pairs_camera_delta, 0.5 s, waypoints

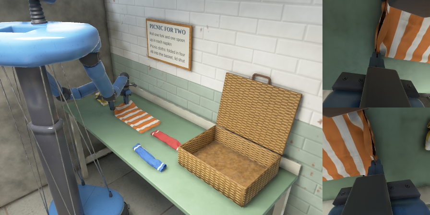R -283 -40 2031, 1 87 49, -65 -36 66, 3. L -382 5 1951, 13 88 45, 67 26 -69, 2. Base. Camera 1772, -3 -88 -47

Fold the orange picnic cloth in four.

R: position x=+24 y=-24 z=-42 rotation rx=+5.8 ry=-0.3 rz=+4.7 grip=+1 | L: position x=+22 y=-26 z=-42 rotation rx=-2.4 ry=+1.2 rz=-2.3 grip=+1 | base forward=+0 left=+0 turn_left=+0.0
